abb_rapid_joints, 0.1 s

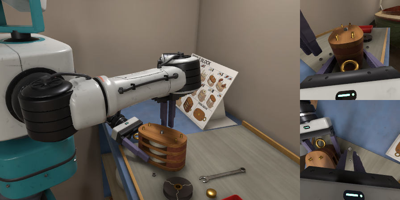R joints 93 5 -101 63 -83 82 -29, 539 -12 87, 0 0 -100, 100 -7 0, 24. L joints 67 38 -111 101 -125 -11 6, 438 -59 34, 25 -92 -31, -97 -26 0, 98. Torso joints 389. Base. Camera -59 -652 552, 58 72 -38, 79 -62 1
T_ROB_R: MoveAbsJ [92.7,5.2,-100.5,62.9,-83.0,82.3,-29.1], vmax, fine, tool0;
T_ROB_R: g_MoveTo 23.6;
T_ROB_L: MoveAbsJ [67.3,38.3,-111.1,100.9,-124.5,-11.3,6.2], vmax, fine, tool0;
T_ROB_L: g_MoveTo 97.9;
Set_torso [389.2];
Set_base [0.0,0.0,0.0];

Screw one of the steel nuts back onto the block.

T_ROB_R: MoveAbsJ [89.5,4.4,-101.9,61.4,-84.8,79.4,-29.1], vmax, fine, tool0;
T_ROB_L: MoveAbsJ [67.2,38.3,-111.0,100.8,-124.4,-11.3,6.4], vmax, fine, tool0;
T_ROB_L: g_MoveTo 88.2;
